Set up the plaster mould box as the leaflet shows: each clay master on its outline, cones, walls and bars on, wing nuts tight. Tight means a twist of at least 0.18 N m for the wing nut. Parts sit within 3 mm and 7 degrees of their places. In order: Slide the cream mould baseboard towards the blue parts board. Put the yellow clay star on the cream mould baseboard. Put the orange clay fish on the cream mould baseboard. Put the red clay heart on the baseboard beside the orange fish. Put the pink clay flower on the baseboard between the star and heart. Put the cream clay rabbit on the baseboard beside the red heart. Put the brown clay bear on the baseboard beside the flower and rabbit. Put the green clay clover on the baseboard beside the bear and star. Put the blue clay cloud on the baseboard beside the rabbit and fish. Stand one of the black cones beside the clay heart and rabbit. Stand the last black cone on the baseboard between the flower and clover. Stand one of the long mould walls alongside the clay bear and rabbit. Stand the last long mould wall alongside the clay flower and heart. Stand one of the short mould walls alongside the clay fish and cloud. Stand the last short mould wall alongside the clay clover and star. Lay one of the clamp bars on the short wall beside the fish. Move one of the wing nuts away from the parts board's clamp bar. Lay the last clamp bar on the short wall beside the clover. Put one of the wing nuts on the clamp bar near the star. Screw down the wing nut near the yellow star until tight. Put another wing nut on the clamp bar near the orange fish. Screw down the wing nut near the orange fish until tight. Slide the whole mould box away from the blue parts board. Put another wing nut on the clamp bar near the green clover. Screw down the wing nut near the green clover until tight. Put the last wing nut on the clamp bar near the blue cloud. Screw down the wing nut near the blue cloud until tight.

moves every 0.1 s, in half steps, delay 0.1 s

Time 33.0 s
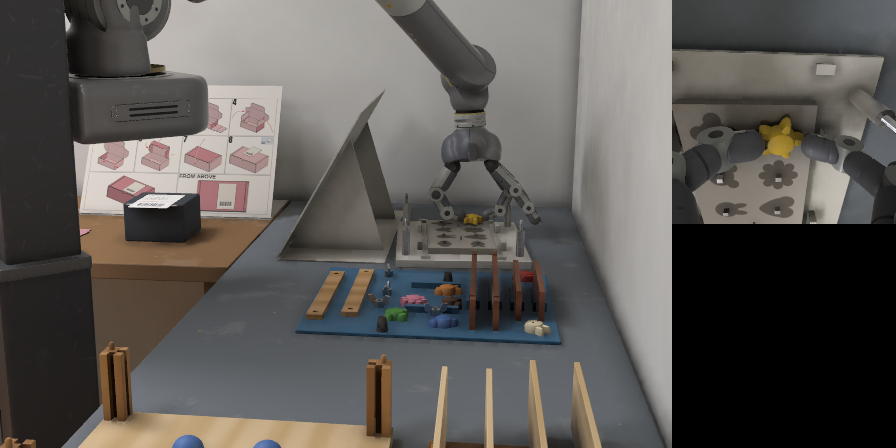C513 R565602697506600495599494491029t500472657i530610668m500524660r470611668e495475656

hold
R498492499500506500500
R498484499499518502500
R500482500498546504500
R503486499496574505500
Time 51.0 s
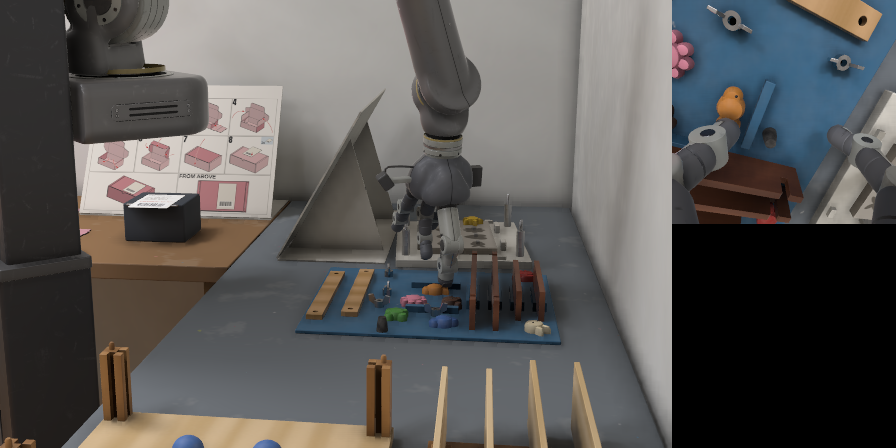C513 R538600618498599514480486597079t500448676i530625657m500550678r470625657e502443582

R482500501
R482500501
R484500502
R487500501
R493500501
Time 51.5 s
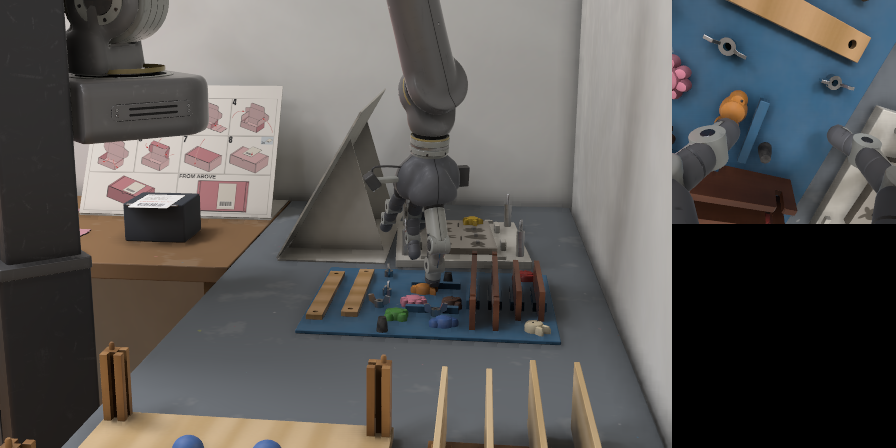C513 R533600618498599514480486597080t500447676i530625657m500550678r470625657e501442583

hold
R503496499
R504490500
R504478500
R502468501
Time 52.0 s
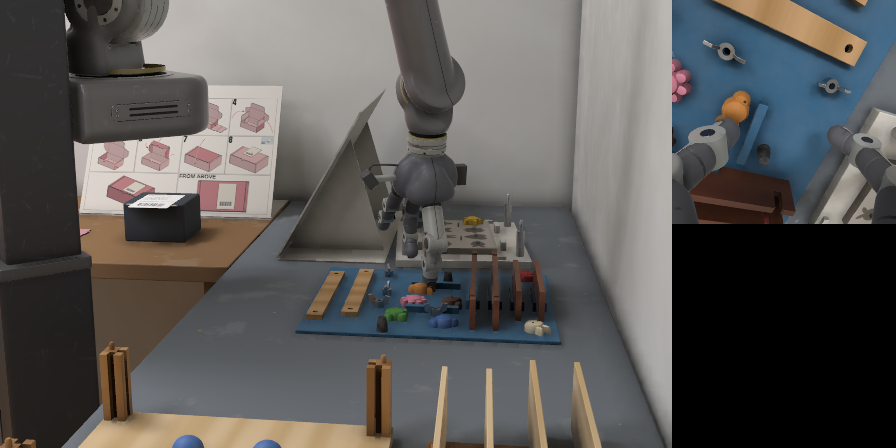C513 R533598618498599514480486597080t500447676i530625657m500550678r470625657e500440583

R498478499
hold
hold
hold
R498500490498496499500
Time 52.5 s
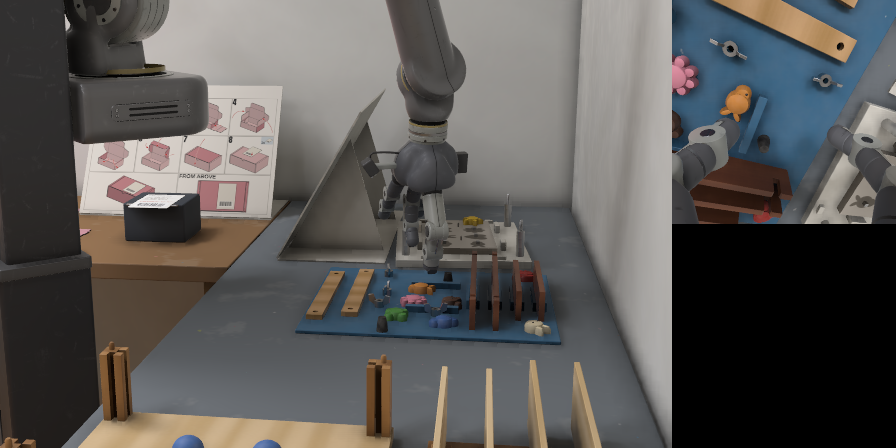C513 R533595618498599514480486597080t500447676i530625657m500550678r470625657e498438582

R496502479496492498500
R490506461494484498500
R487510444493478497500
R485510437490476498500
R486510440490476498500
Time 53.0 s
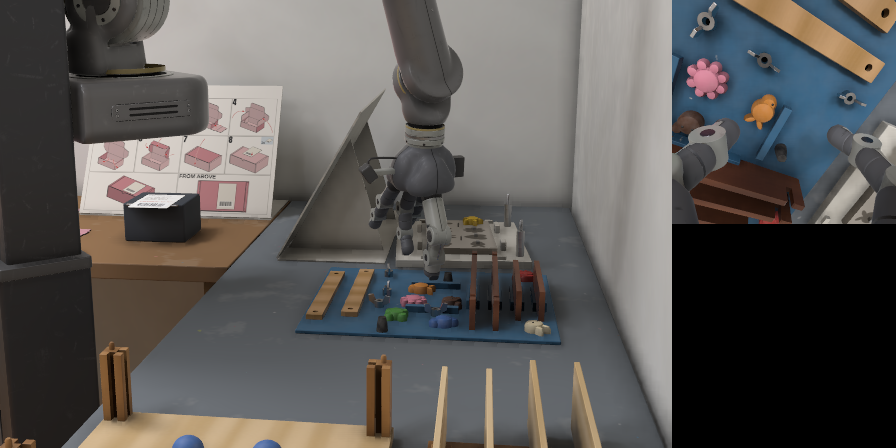C513 R531596608498600509467491594080t500447676i530625657m500550678r470625657e497437580

R490508457493482497500
R494504473494490498500
R497502488
R499500497
hold
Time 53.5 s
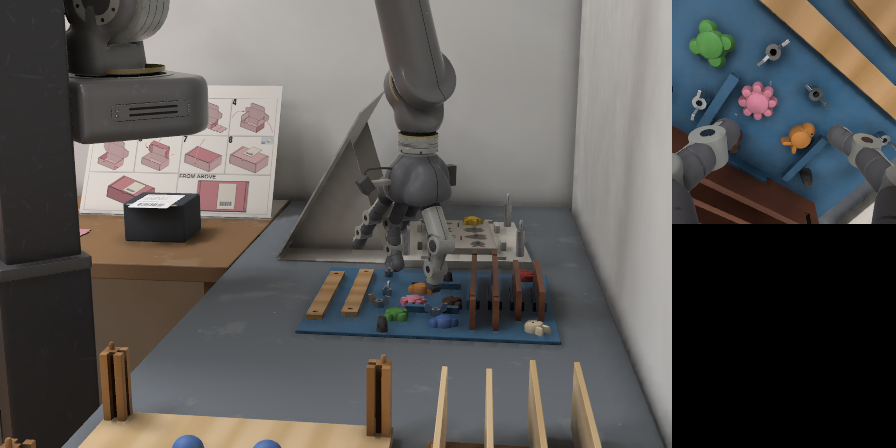C513 R529598599499600503456497590080t500447676i530625657m500550678r470625657e497437580

hold
R500514500499498502500
R498526499
R497528501
R494522504
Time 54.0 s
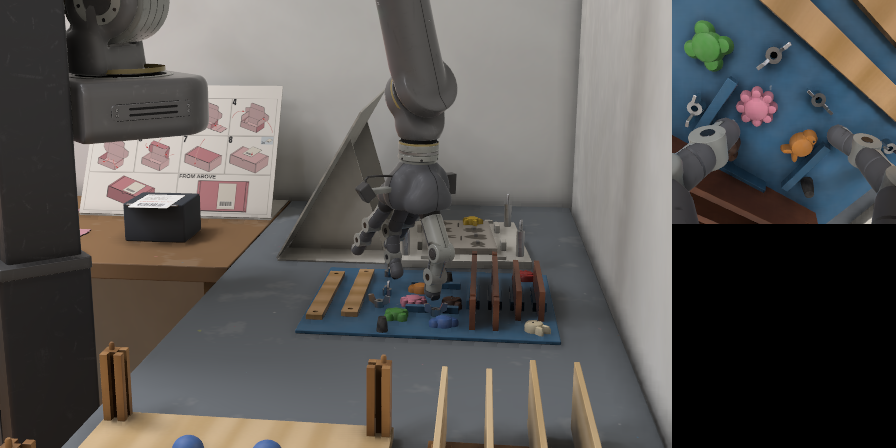C513 R528601599498600503455496589080t500447676i530625657m500550678r470625657e499439580

R489512506
R485504509
R485500511
R482500512
R485500511
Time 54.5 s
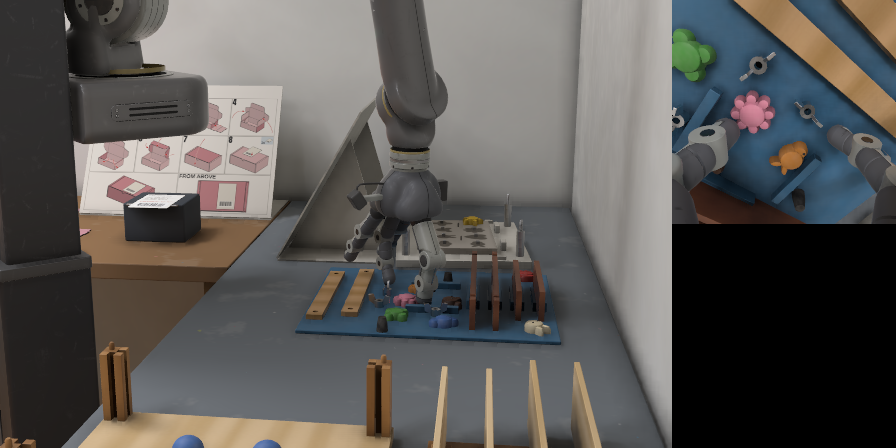C513 R524604602498600503455497589080t500447676i530625657m500550678r470625657e500440585

R485500511
R483500510
R487500510
hold
R497498501
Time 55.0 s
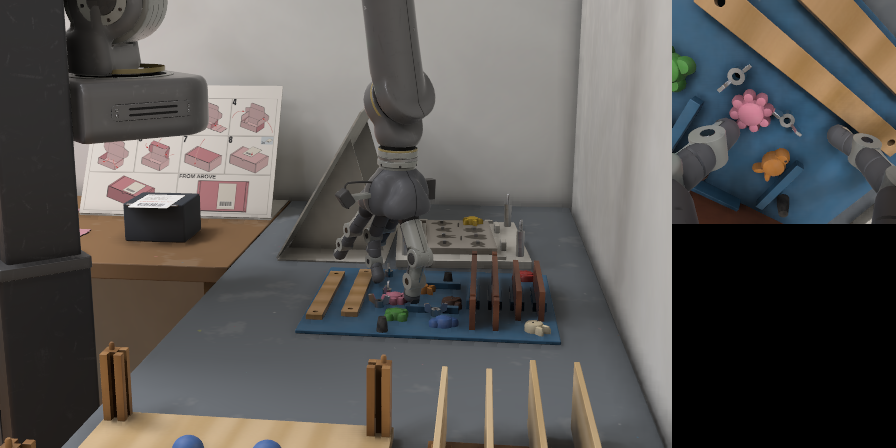C513 R521604604498600503455497589080t500447676i530625657m500550678r470625657e500439588

R501496498
R503490497
R503478497
R501468498
R500478500
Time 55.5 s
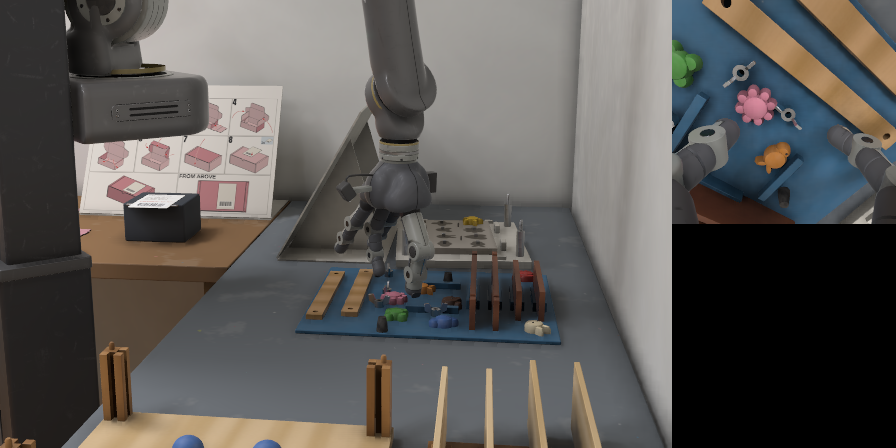C513 R521599603498600503455497589080t500447676i530625657m500550678r470625657e497436586

hold
R502500501
hold
R500500500500502500500
R510500507500512500500
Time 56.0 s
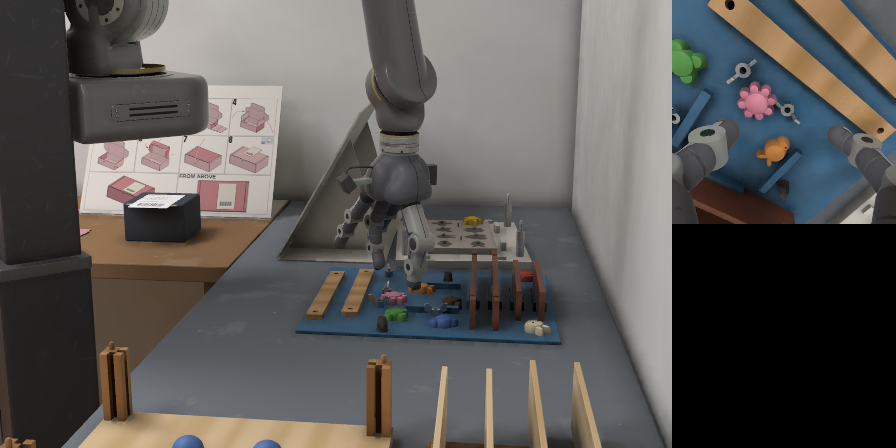C513 R522598604498600503455497589080t500447676i530625657m500550678r470625657e496435585

R524500515500524500500
R545498528500546500500
R563498540498566499500
R574498546500574500500
R571498548500572500500
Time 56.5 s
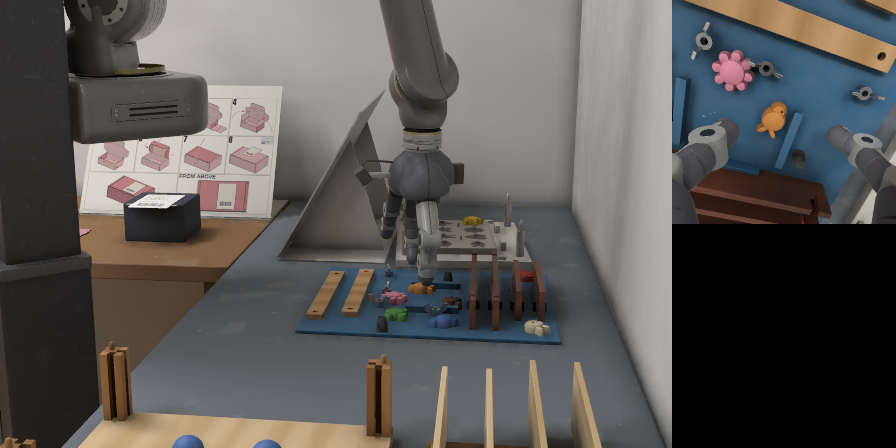C513 R536598612500600503503497600080t500447676i530625657m500550678r470625657e499438593

R551498533500552500500
R531498520501530498500
R514500508501514498500
hold
hold
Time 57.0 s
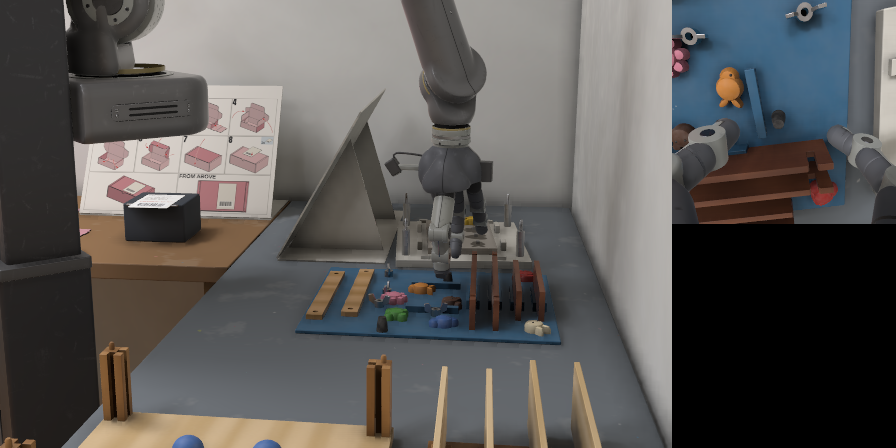C513 R544598617500600503532497595080t500447676i530625657m500550678r470625657e501441598

hold
R496512498
R495526496501500498500
R494528498
R493522501
R488512503
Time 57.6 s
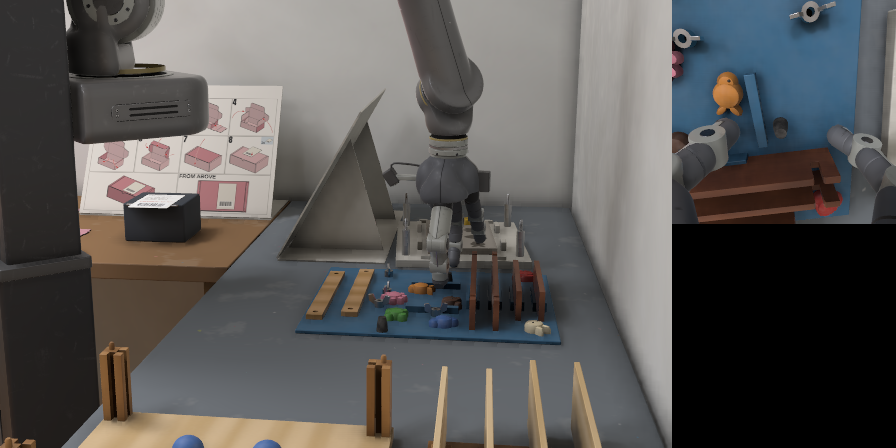C513 R543603617501600504531496595080t500447676i530625657m500550678r470625657e503444599

R484504506
R482498507
R480498507
R482500506
R485500505
